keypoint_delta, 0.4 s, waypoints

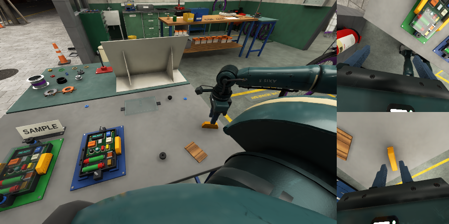R 201 415 389, 0 100 0, 10 0 99, 32. L -568 242 -16, 0 100 0, 80 0 60, 110. Base. Head -37 44. Camera 480, 0 69 72, 100 0 0

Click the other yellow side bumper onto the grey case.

R502532500 L500500500 B500500500
